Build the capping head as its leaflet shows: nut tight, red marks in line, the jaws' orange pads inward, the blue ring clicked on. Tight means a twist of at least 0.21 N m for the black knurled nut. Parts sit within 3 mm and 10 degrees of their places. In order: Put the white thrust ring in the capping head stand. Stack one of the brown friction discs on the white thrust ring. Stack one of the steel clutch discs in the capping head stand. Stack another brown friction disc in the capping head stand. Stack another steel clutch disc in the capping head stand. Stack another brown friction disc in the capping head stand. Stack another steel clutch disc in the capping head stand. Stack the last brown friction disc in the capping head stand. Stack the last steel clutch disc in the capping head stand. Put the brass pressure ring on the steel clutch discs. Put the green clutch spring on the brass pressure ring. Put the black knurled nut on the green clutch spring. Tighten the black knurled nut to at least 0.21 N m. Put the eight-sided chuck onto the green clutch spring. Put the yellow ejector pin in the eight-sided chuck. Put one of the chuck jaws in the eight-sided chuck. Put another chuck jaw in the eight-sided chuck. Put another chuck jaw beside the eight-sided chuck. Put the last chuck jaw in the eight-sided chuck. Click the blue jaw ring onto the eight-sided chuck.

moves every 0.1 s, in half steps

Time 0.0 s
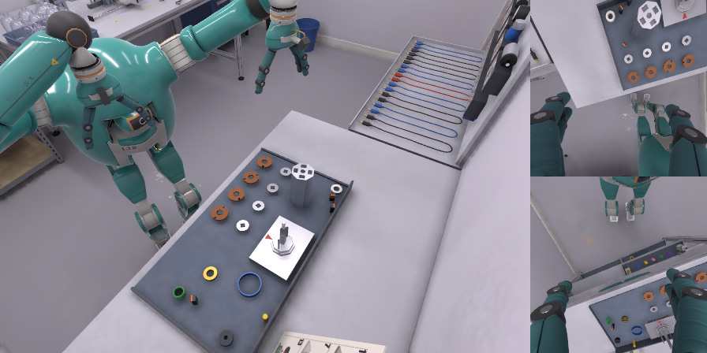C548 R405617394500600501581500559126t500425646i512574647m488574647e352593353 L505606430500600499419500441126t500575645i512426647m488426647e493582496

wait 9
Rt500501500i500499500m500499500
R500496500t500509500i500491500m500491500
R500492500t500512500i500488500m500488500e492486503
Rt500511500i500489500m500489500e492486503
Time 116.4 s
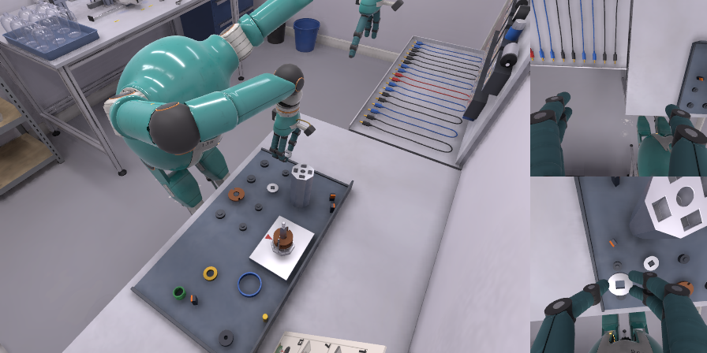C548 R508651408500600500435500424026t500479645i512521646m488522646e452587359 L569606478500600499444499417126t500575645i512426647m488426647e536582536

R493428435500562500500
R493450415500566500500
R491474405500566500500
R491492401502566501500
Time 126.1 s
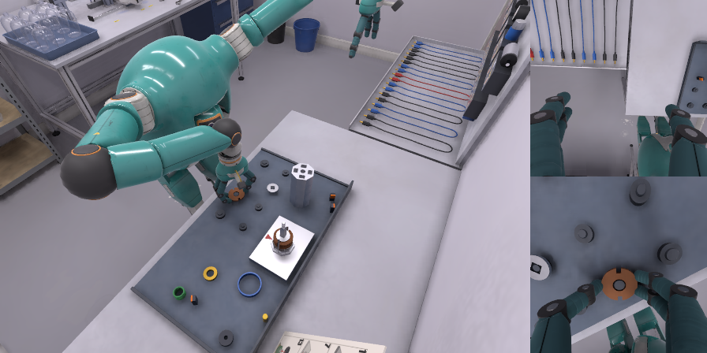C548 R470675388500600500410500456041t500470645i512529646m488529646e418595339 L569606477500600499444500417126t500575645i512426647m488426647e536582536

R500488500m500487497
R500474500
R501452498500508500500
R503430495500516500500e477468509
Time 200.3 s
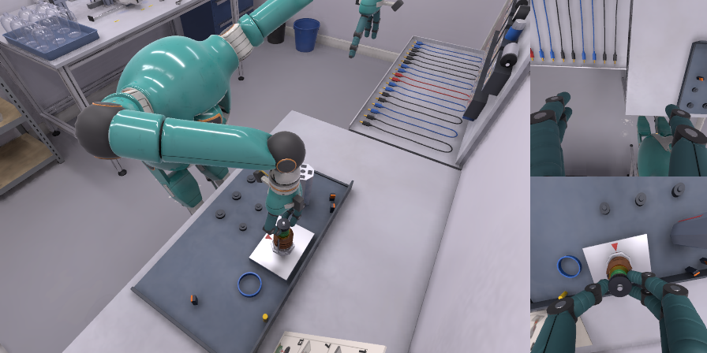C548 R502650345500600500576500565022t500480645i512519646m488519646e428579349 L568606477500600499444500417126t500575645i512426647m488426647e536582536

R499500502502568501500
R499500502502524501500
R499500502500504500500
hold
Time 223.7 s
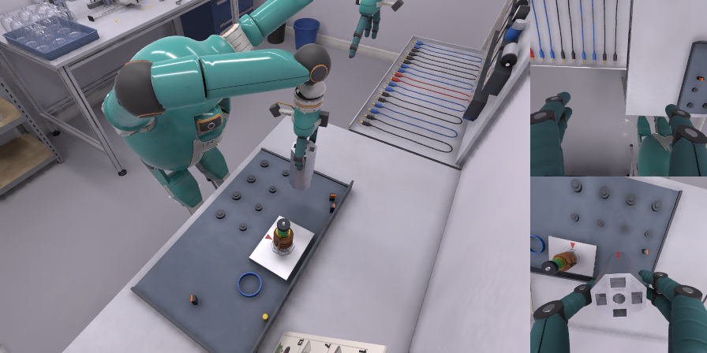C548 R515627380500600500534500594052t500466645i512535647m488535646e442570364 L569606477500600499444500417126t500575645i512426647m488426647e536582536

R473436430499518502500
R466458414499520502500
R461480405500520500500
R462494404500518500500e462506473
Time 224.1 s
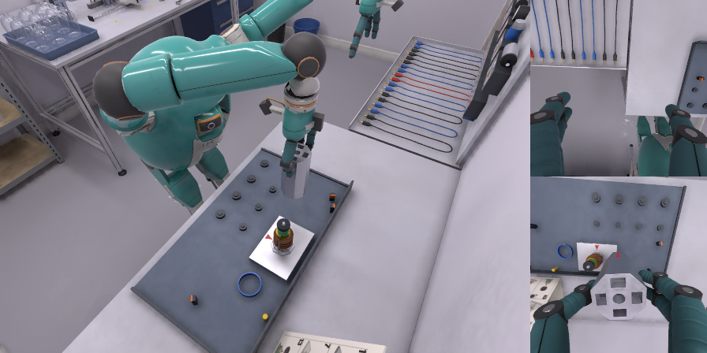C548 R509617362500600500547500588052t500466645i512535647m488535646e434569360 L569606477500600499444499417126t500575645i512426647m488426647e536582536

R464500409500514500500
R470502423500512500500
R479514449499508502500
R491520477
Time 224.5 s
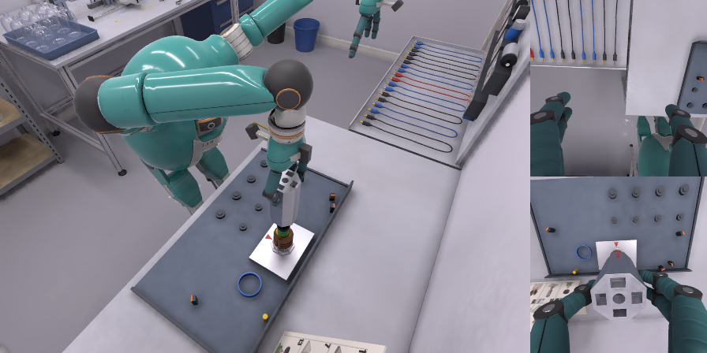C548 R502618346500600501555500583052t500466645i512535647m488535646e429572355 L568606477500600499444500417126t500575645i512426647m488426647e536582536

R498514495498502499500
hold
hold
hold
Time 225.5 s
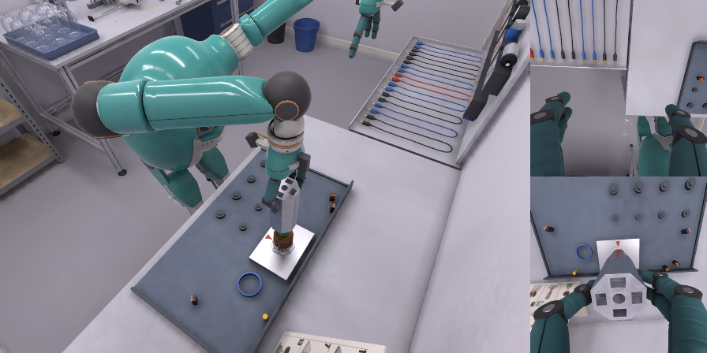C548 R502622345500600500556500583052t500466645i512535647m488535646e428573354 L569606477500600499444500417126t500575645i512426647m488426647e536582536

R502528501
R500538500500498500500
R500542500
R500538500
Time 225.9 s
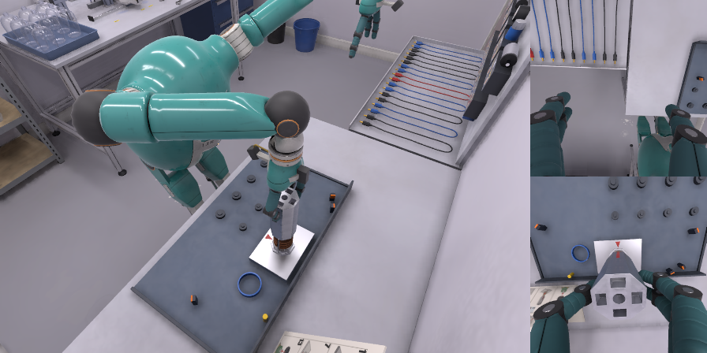C548 R502631345500600500555500583052t500466645i512535647m488535646e428575352 L569606477500600499444500417126t500575645i512426647m488426647e536582536

R500530500
R499524502
R499522502
R500526500
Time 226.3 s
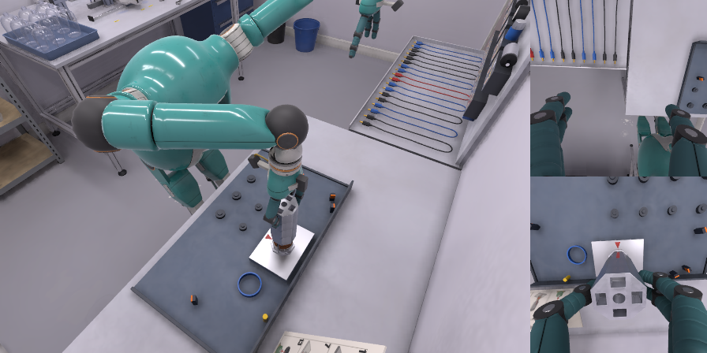C548 R502637345500600500555500583052t500466645i512535647m488535646e427577350 L569606477500600499444500417126t500575645i512426647m488426647e536582536

R500532500
R500534500e502506496
R500532500e505504498
R500524500
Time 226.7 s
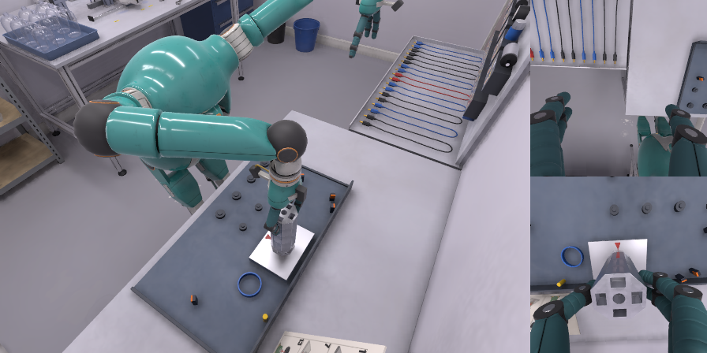C548 R502644345500600500555500583052t500466645i512535647m488535646e428579349 L569606477500600499444500417126t500575645i512426647m488426647e536582536

R500518500
R500512500
R499510502
hold
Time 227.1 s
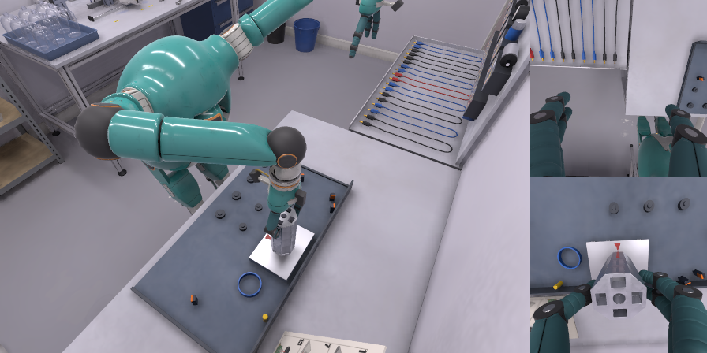C548 R502647345500600500555500583052t500466645i512535647m488535646e428580349 L569606477500600499444500417126t500575645i512426647m488426647e536582536

R500500500
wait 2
R499500502t500517496i500486498m500486498
Rt500506499i500495499m500495499
Rt500499500i500501500m500501500
Rt500498500i500502500m500502500
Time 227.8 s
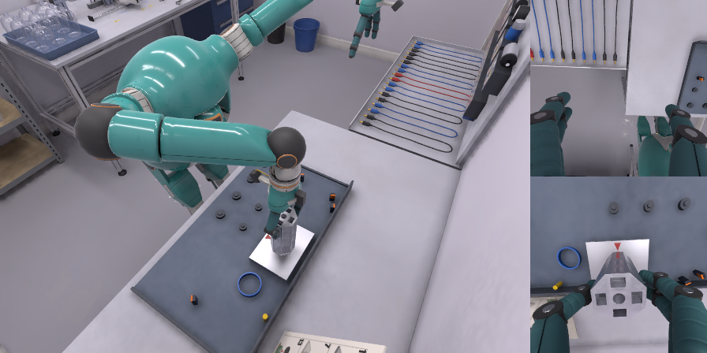C548 R502647345500600500555500583055t500464645i512536647m488536646e428580349 L569606477500600499444500417126t500575645i512426647m488426647e536582536

Rt500497500i500503500m500503500
Rt500496500i500504500m500504500
Rt500488500i500511500m500511500
Ri500509500m500509500
Rt500493500
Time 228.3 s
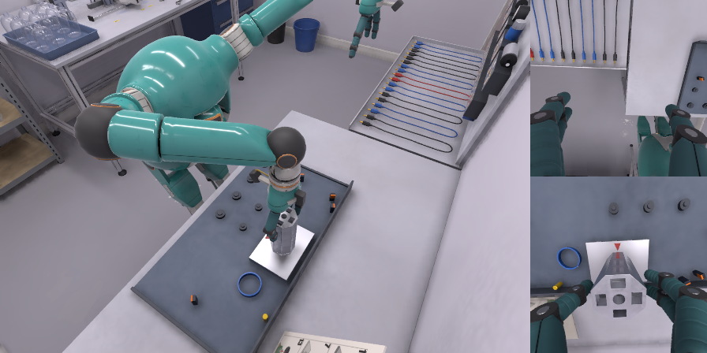C548 R502647345500600500555500583074t500454645i512545647m488545647e428580349 L569606477500600499444500417126t500575645i512426647m488426647e536582536

hold
hold
hold
R501488498t500509500i500492500m500491500
R500472500500498500500t500513500i500488500m500488500
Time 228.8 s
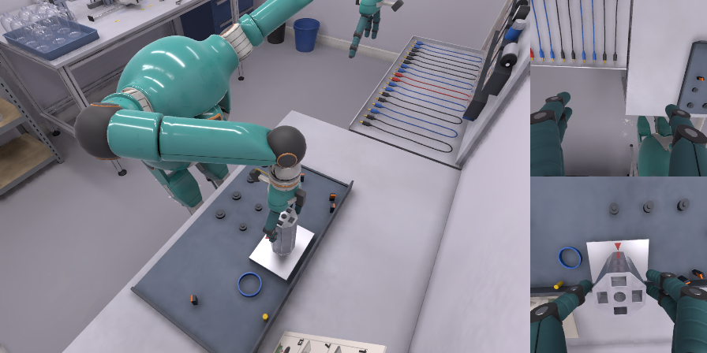C548 R502646345500600500555500583070t500456646i512543647m488543647e428580349 L569606477500600499444500417126t500575645i512426647m488426647e536582536

R500446500499484502500t500512500i500488500m500488500
R498426495501466503500t500511500i500488500m500488500
R493430474500444504500t500512500i500500499m500488500
R485448447499426506500t500498500i500503500m500488500
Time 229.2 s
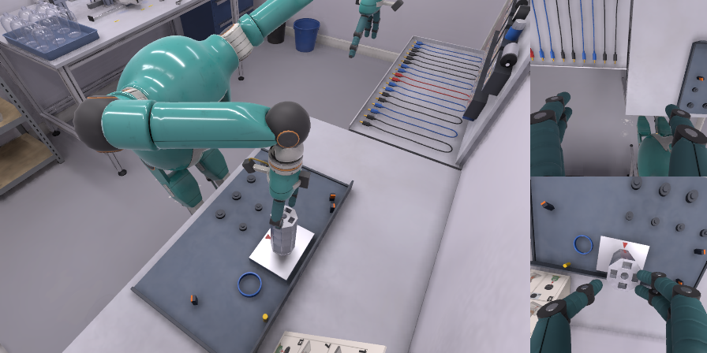C548 R501632341498600500526501597044t500471646i512534646m488528647e428577350 L569606478500600499444500417126t500575645i512426647m488426647e536582536

R476472424498414508500m500488500
R473492414498410508500t500505499i500494500m500498500e502514492
R473500414496408507500t500519496i500485498m500495498
R475500417495408506500t500507500i500493500m500496500
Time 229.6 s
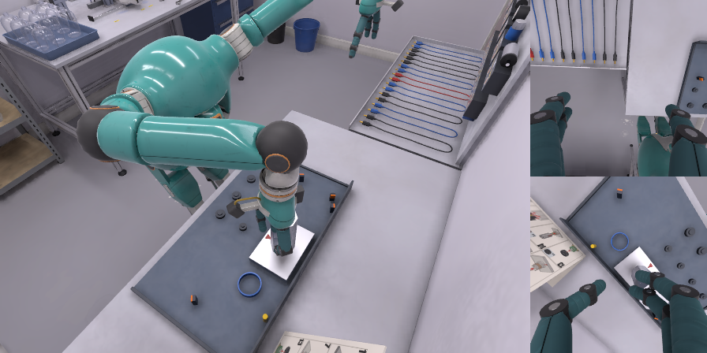C548 R495629323494600496460501592030t500478644i512528646m488521646e428581348 L569606477500600499444500417126t500575645i512426647m488426647e536582536

R475500419493406505500t500505501i500490500
R474502421491406504500t500501502i500491501
R475512426492408503500i500496500
R479526437492408503500t500504500i500495500
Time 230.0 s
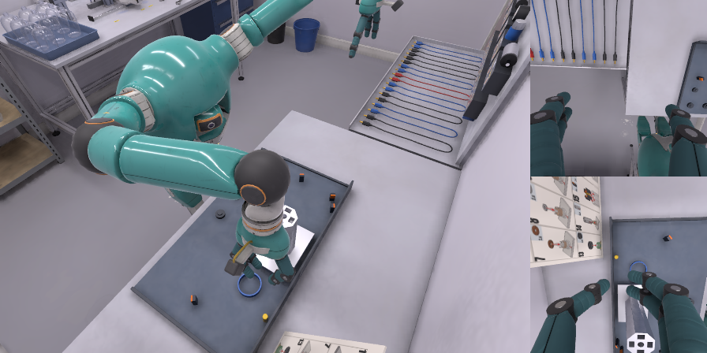C548 R490631306497599488411503545023t500479646i512521647m488518647e426585345 L569606477500600499444500417126t500575645i512426647m488426647e536582536

R486554461490406502500t500507497i500495498m500494498
R496578487491408500500t500514494i500489496m500489496e450522479
R498592499492410498500t500500501i500499500m500501500
R499596502492412498500
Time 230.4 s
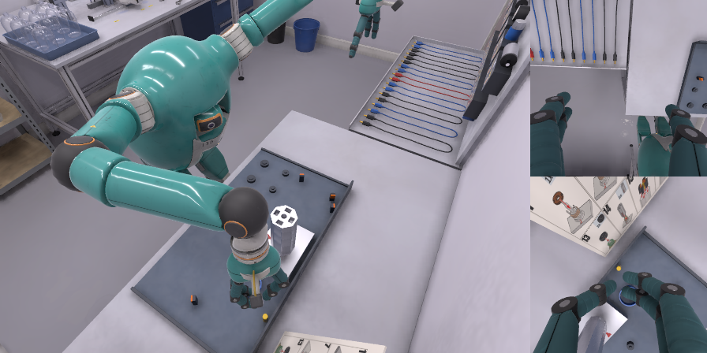C548 R489649303508598484403504477010t500487644i512515645m488513645e416591340 L569606478500600499444499417126t500575645i512426647m488426647e536582536

R499594502495420497500t500493503
R500582500497436496500
R498560499497458496500
R497538501498476499500
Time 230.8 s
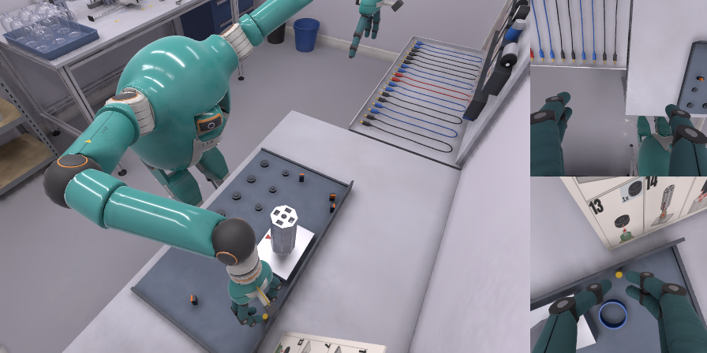C548 R489665303516598486421504439019t500482645i512517646m488517646e410598337 L569606477500600499444500417126t500575645i512426647m488426647e536582536

R500516500500490500500
R500506500500496500500
R500500500
hold
hold
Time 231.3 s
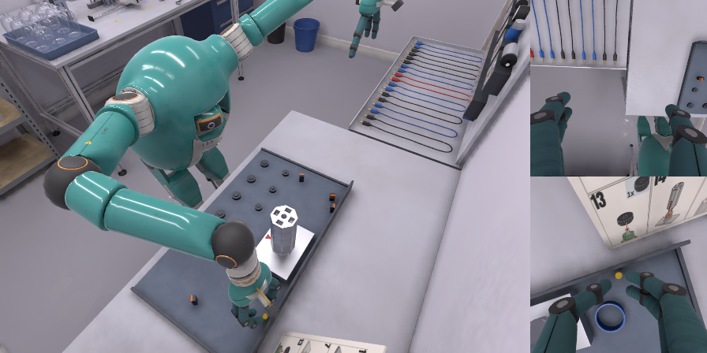C548 R489666303516598487423504437019t500482645i512518646m488517646e410599337 L569606477500600499444500417126t500575645i512426647m488426647e536582536

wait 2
R502506501
R502514501
R502526501
R502534501501500498500
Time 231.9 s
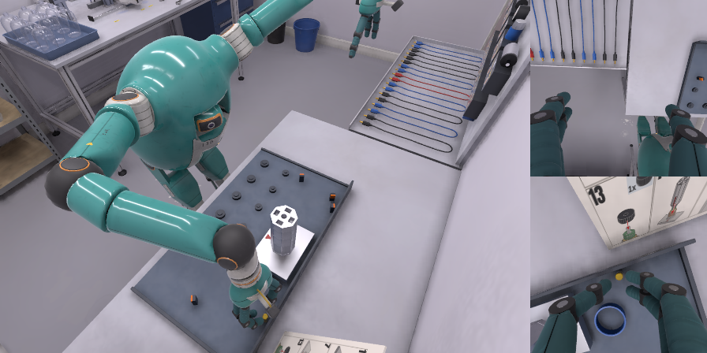C548 R489669303516598487423504437019t500482645i512518646m488517646e410600337 L569606477500600499444500417126t500575645i512426647m488426647e536582536

R502530501
R502518501
R502508501
hold
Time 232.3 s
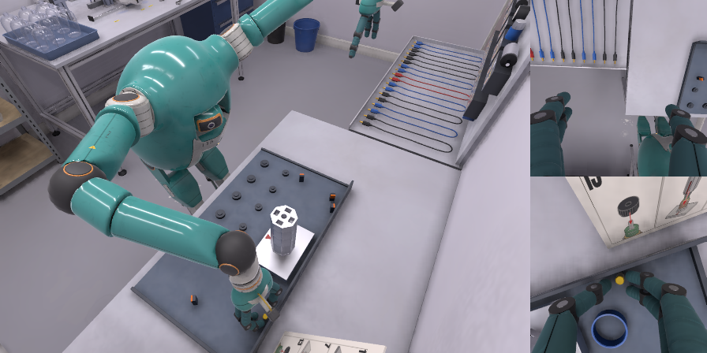C548 R490673303517598487423505437019t500482645i512518646m488517646e411601336 L569606477500600499444500417126t500575645i512426647m488426647e536582536

hold
hold
Rt500505500i500496500m500496500
hold
Rt500505500m500496500
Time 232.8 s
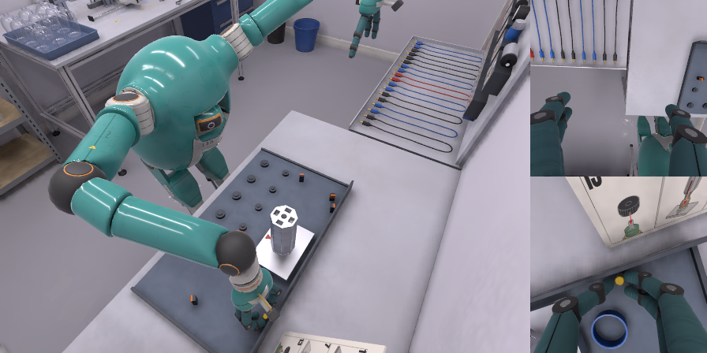C548 R490673303517598487423505437012t500486645i512515646m488514646e411602336 L569606477500600499444500417126t500575645i512426647m488426647e536582536

Rt500505500i500496500m500496500
Rt500505500i500496500m500496500
Rt500505500i500496500m500496500
Rt500499500i500501500m500496500
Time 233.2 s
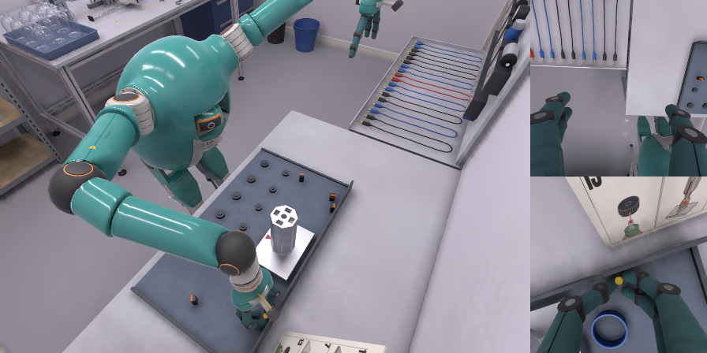C548 R490673303517598487423505437005t500490646i512513647m488510646e411601336 L569606477500600499444500417126t500575645i512426647m488426647e536582536

Rm500496500
Rm500495500
Rt500501500i500499500m500498500
Rt500505498i500497499m500499499
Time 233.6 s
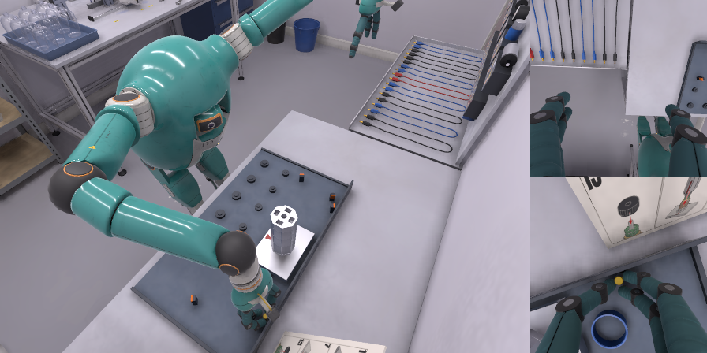C548 R490673303517598487423505437005t500488646i512514647m488506646e411601336 L569606477500600499444500417126t500575645i512426647m488426647e536582536

Rt500508497i500494498m500498498
Rt500509496i500492497m500496497
Rt500507497m500496498
hold
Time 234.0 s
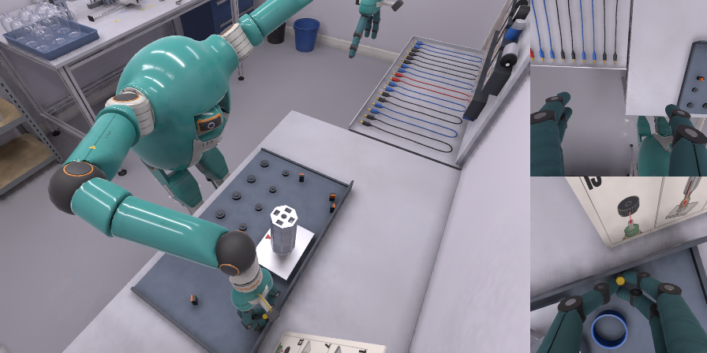C548 R490673303517598487423505437000t500492644i512514647m488503644e411601336 L569606477500600499444500417126t500575645i512426647m488426647e536582536

Rt500505498i500491497m500499500
hold
hold
R500488500
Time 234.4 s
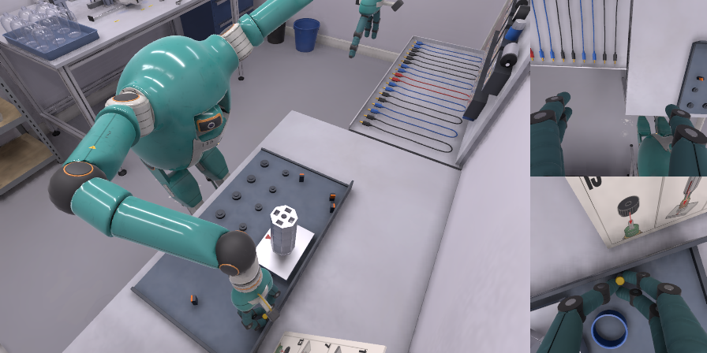C548 R490673303517598487423505437000t500492644i512513647m488503644e411601336 L569606477500600499444500417126t500575645i512426647m488426647e536582536

R500474500
R500450500e499476506
R500430500
R501414503
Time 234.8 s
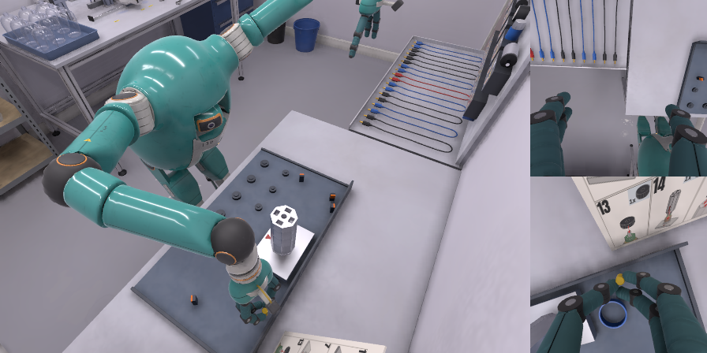C548 R490661303517598487423505437000t500492644i512513647m488503644e410597337 L569606477500600499444500417126t500575645i512426647m488426647e536582536

R501406507
R503404520
R509408534
R514420550
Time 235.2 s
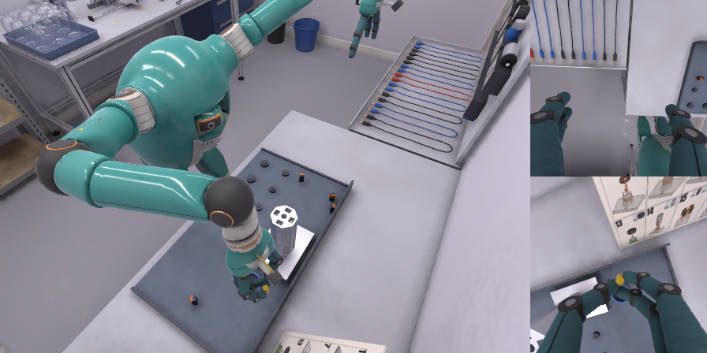C548 R491640309517598487423505437000t500492644i512513647m488503644e410591339 L568606477500600499444500417126t500575645i512426647m488426647e536582536

R518436566
R523458582e508468515
R524476592e511474513
R524490596e515482510
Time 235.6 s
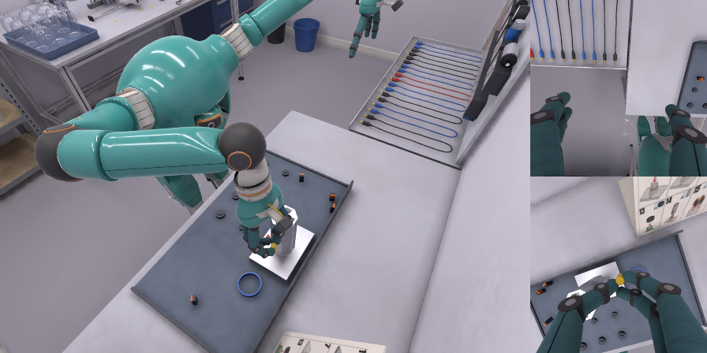C548 R496632327517598487423505437000t500492644i512513647m488503644e412585342 L569606478500600499444500417126t500575645i512426647m488426647e536582536

R525498594
R523502586
R519500575
R513504552
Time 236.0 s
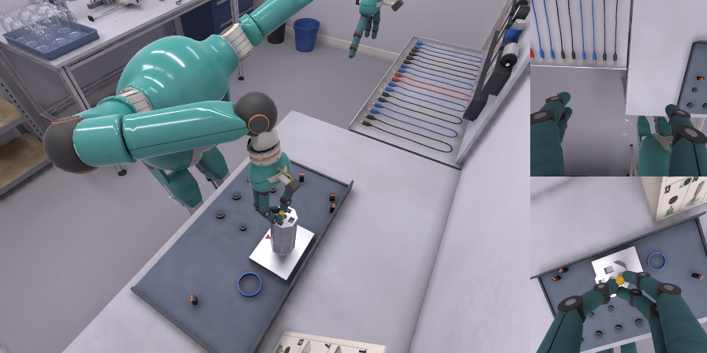C548 R500632345517598486423504437000t500492644i512513647m488503644e416583344 L569606477500600499444500417126t500575645i512426647m488426647e536582536

R508508529502500501500
R502508510
R501504503
hold
hold
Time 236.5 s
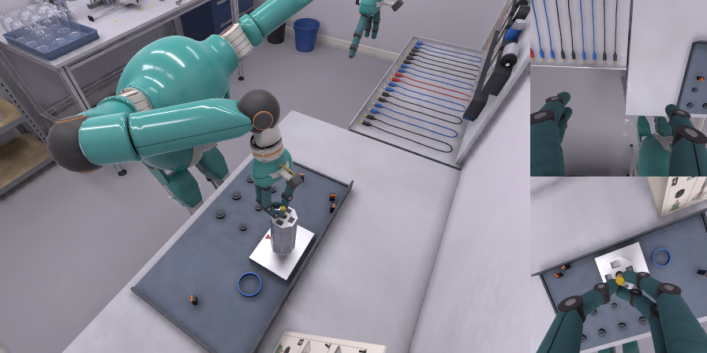C548 R501634347516598487423505437000t500492644i512513647m488503644e417583344 L569606477500600499444500417126t500575645i512426647m488426647e536582536

hold
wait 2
R503504499506500505500
R505508498510500512500
R505510498509500509500
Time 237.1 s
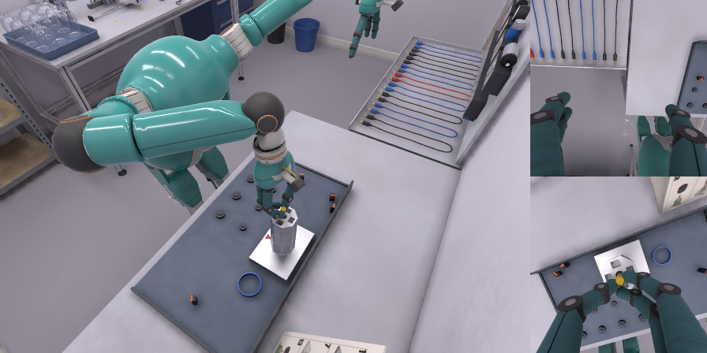C548 R501634347512599491422504437000t500492644i512513647m488503644e420583345 L568606477500600499444500417126t500575645i512426647m488426647e536582536

R503510499
R500506500500500500500i500490496
hold
hold
